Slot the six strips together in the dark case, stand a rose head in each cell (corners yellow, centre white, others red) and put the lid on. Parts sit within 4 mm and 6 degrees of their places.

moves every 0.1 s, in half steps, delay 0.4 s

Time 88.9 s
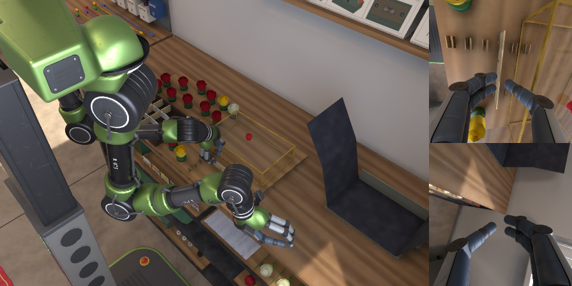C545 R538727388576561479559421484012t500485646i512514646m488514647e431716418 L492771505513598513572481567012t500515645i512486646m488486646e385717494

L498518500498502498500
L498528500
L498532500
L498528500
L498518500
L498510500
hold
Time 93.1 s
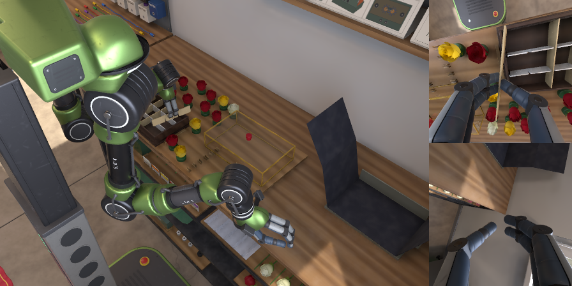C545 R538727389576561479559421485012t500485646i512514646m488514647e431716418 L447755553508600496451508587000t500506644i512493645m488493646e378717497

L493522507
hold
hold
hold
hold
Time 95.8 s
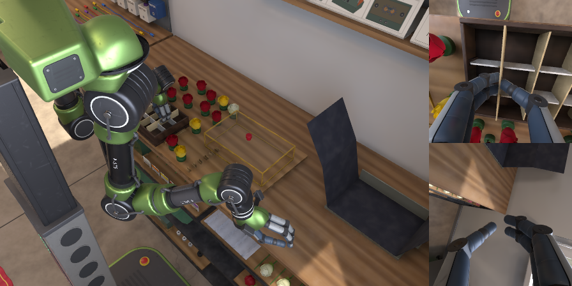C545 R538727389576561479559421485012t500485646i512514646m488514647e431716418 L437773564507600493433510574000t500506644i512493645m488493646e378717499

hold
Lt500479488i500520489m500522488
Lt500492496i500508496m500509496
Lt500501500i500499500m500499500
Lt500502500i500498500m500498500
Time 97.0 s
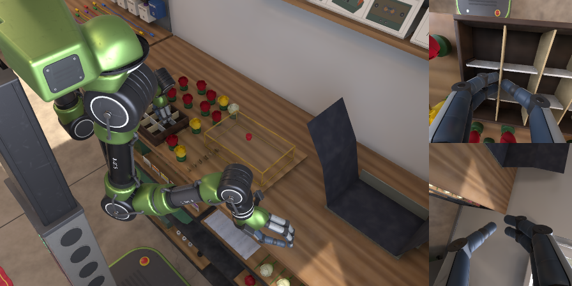C545 R538727389576561479559421485012t500485646i512514646m488514647e431716418 L437775564507600493433510574003t500509644i512489646m488490646e379717499

hold
Lt500504500
Lt500504501
Lt500504501
Lt500504501
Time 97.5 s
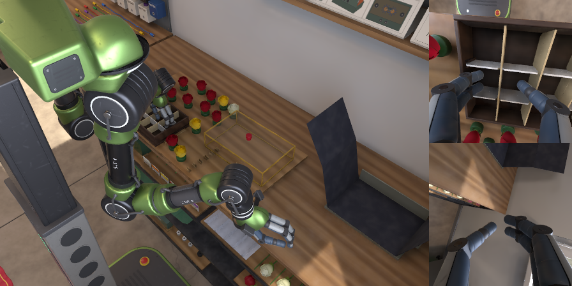C545 R538727388576561479559421485012t500485646i512514646m488514647e431716418 L437775564507600493433510574060t500538645i512462647m488462647e378717499

L496500499498500500500t500504500
Lt500505500
L496498501
L502482500
L510462498500502500500
L538446491502508500500
L569440486506516503500t500499500
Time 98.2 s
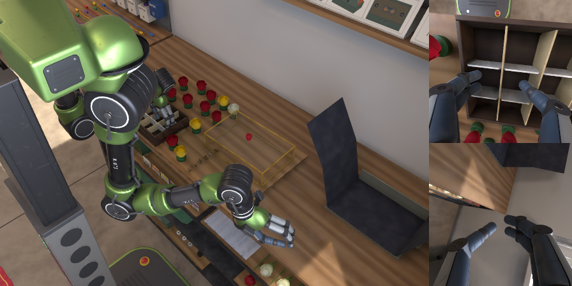C545 R538727388576561479559421484012t500485646i512514646m488514647e431716418 L438775563507600493433510574065t500541646i512459647m488459647e379717499

L604446479507526505500t500497500
L625460474509532507500
L627474475509532507500
L615486477507528507500
L588494481505520505500
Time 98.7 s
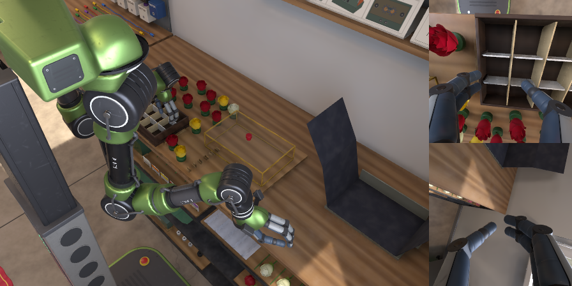C545 R538727389576561479559421485012t500485646i512514646m488514647e431716418 L445767562506600495437508578068t500545646i512459647m488459647e381717501

R496498497502500500500 L561500487504514503500
L533502493
R496498499 L513502496
hold
hold
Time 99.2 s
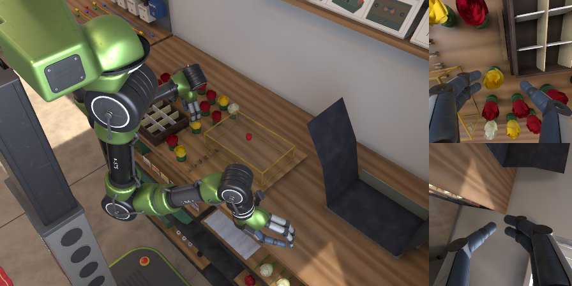C545 R538727389576561479559421485012t500485646i512514646m488514647e431716418 L469763558499600500454500589066t500542646i512459647m488459647e397714506

hold
L500518500t500497500i500503500m500503500
L500536500t500488500i500512500m500512500
L500548498m500512500
L500546498500500498500t500488500i500512500m500512500
L498532500t500496499i500503500m500503500
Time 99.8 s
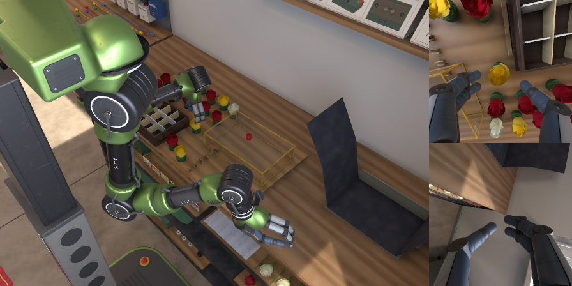C545 R538727388576562479560421484012t500485646i512514646m488514647e431716418 L472763557499600500456499590066t500542646i512459647m488459647e400713507

L498518500t500492498i500506499m500506499
Lt500491497i500507498m500507498
Li500508498
hold
Lm500506499
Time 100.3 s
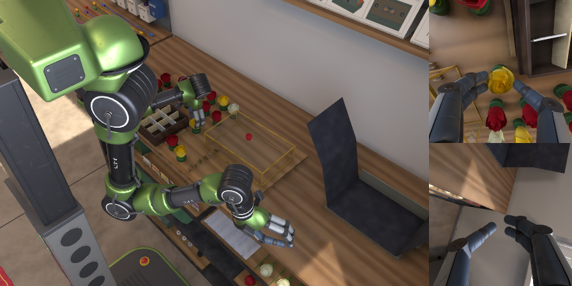C545 R538727388576562480560421484012t500485646i512514646m488514647e431716418 L472771557500600500456500590041t500530646i512471647m488472647e401713507

hold
L496498499
L496484499
L494464501
L486440512500502500500
L470424526500504500500
L444426548500510500500
L419440569500516500500
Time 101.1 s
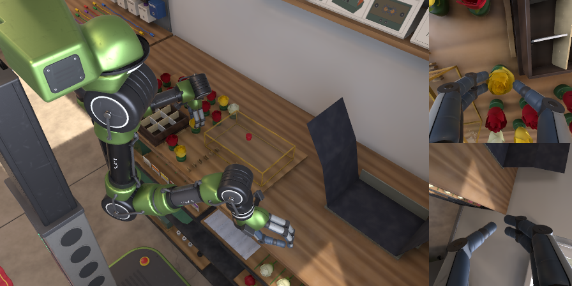C545 R538727389576562480560421484012t500485646i512514646m488514647e431716418 L472771557500600500456500590039t500529645i512472646m488473646e400713506

L400460586500522500500
L390476597500528500500
L386486600500530500500
L386488600502534500500
L386488598502534500500
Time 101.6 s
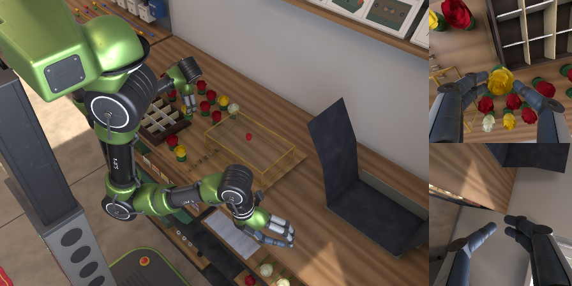C545 R538727388576562480560421484012t500485646i512514646m488514647e431716418 L463757566500600500462500592039t500529645i512472646m488473646e396714507

L386488598502534500500
L386490598502532500500
L388492599502528500500
L398500590502524500500
L410508577502518500500
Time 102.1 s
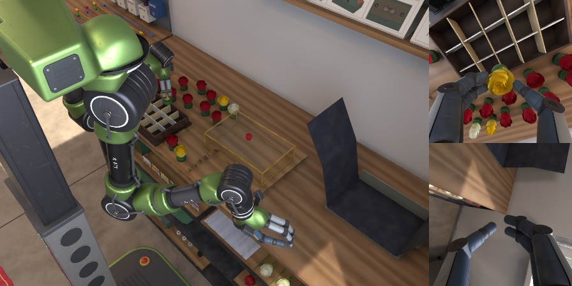C545 R538727389576562480560421484012t500485646i512514646m488514647e431716418 L439754587500600499484501599039t500529645i512472646m488473646e386716507

L435518555502512500500
L459522532
L480516515
L491508505502502500500
hold
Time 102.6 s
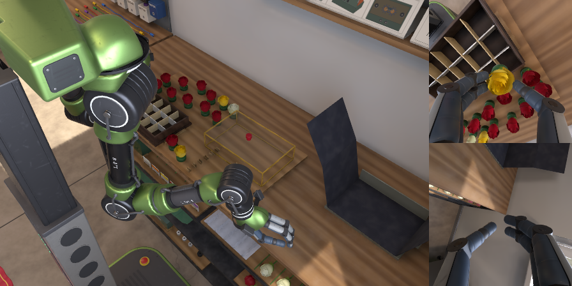C545 R538727389576562480560421484012t500485646i512514646m488514647e431716418 L418754606500600499502501600039t500529645i512472646m488473646e382716512

hold
hold
L502516498
L504534499
L505550497
L502552498
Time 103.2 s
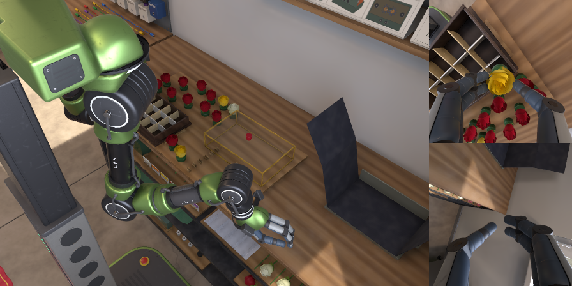C545 R538727389576562479560421484012t500485646i512514646m488514647e431716418 L414757610500600500505500600039t500529645i512472646m488473646e381715513

L500546498
L498536498
L498524498
L498514498
hold
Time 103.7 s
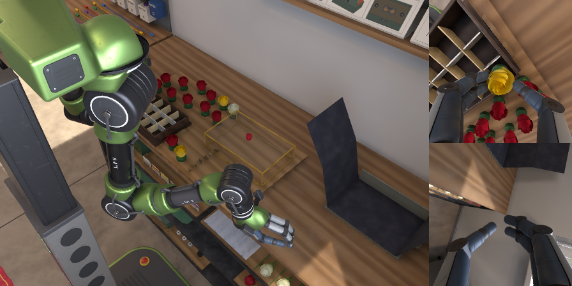C545 R538727389576562479560421484012t500485646i512514646m488514647e431716418 L415764610500600500505500600039t500529645i512472646m488473646e381715513

L498502498
hold
hold
Lt500496499i500504499m500503499
Lt500501500i500501500m500501500
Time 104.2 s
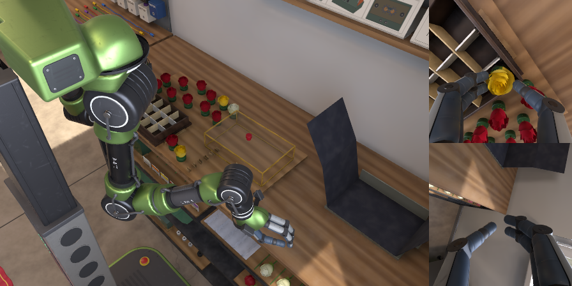C545 R538727389576562479560421484012t500485646i512514646m488514647e431716418 L415769610500600500505500600039t500529645i512472646m488473646e381716512

Lt500502500i500499500m500498500
Lt500503500i500497500m500497500
Lt500503500i500496500m500496500
Lt500508500i500492500m500492500
Lt500510500i500490500m500489500
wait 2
Lt500502501
L498496498
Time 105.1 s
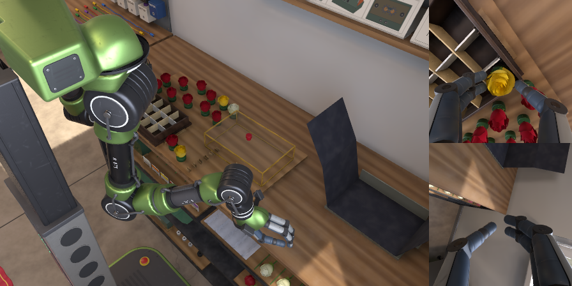C545 R538727389576562479560421484012t500485646i512514646m488514647e431716418 L415770610500600500505500600049t500534645i512467646m488468646e381716512

L498492498
L502478498
L510458500
L536450501
L571456500
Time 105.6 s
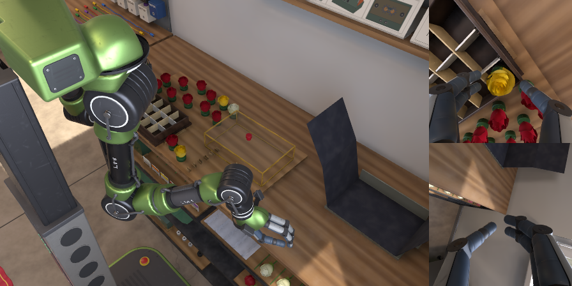C545 R538727389576562479560421484012t500485646i512514646m488514647e431716418 L415770610500600500505500600066t500542646i512460646m488459646e381716512

L603474501500502500500
L621496502
L613508503500502500500
L591510499
L559506499
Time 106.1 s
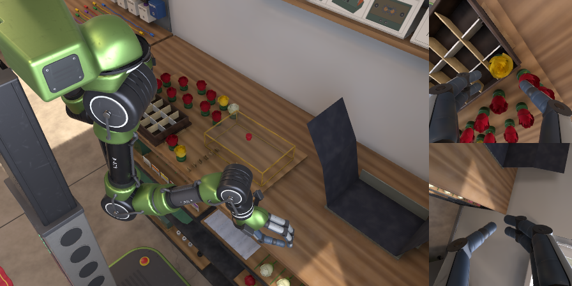C545 R538727389576562479560421484012t500485646i512514646m488514647e431716418 L422762610500600500505500600066t500542646i512460646m488459646e382715514

hold
hold
hold
hold
hold
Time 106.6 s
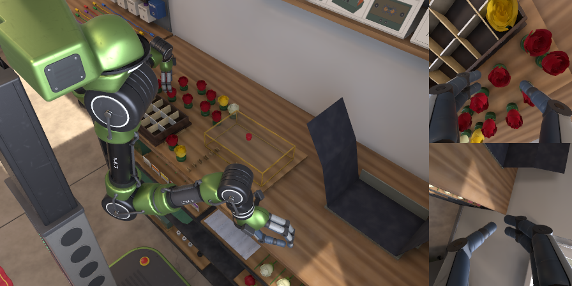C545 R538727389576562479560421484012t500485646i512514646m488514647e431716418 L442763610500600500506500600066t500542646i512460646m488459646e391712521

L502518500t500496499i500504500m500504500
L504534501500502500500t500488499i500512500m500512500
L504546501t500488500i500512500m500512500
L500544500t500489500i500511500m500511500
L498532498t500497500i500502500m500502500
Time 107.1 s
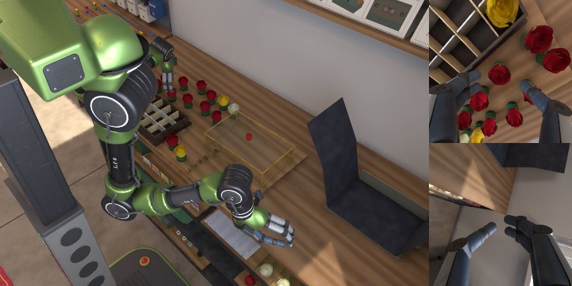C545 R538727389576562479560421484012t500485646i512514646m488514647e431716418 L443763610500600500506500600066t500542646i512460646m488459646e392712522

L498518498t500494499i500505499m500504499
Lt500492498i500507498m500505499
hold
Lt500492499i500508499m500505500
Lt500492498
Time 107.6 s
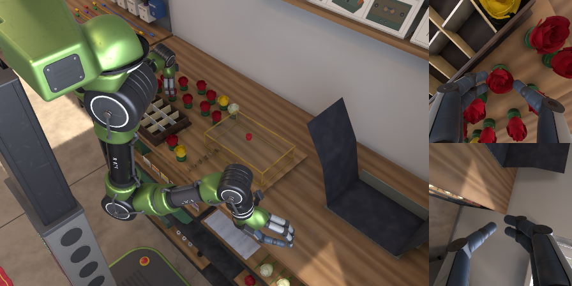C545 R538727389576562479560421484012t500485646i512514646m488514647e431716418 L444772610500600500507500600042t500530645i512471647m488472646e393711522

Lm500504499
L498498498
L498484498
L498466498
L492438497
L482416495
L455410487
L426416479500498500500
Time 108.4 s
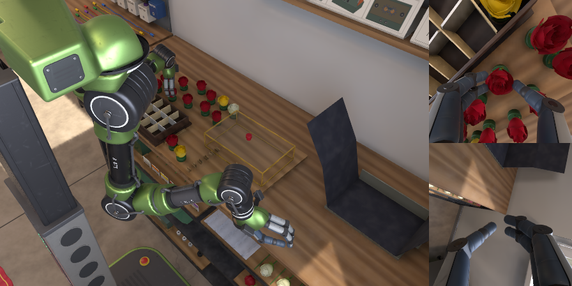C545 R538727389576562479560421484012t500485646i512514646m488514647e431716418 L444772610500600500507500600039t500528645i512471647m488473646e392711522

L397434470
L376450465
L368470462500498500500
L370486462
L388510467500498502500
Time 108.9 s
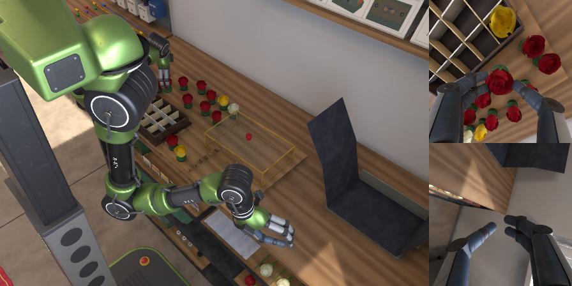C545 R538727389576562479560421484012t500485646i512514646m488514647e431716418 L438756609500600500506500600039t500528645i512471647m488473646e389713519

L411528475
L442540483
L469540491
L486528496
hold
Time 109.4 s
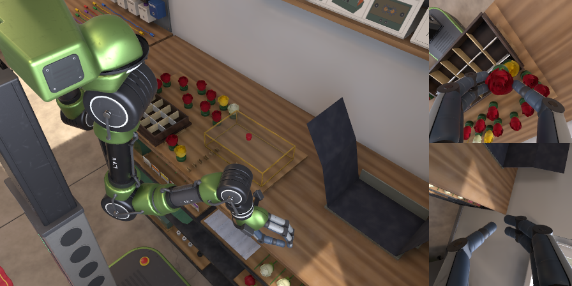C545 R538727389576562479560421484012t500485646i512514646m488514647e431716418 L412750602501600501505499600039t500528645i512471647m488473646e378717507

hold
hold
hold
L501516496
L500534498
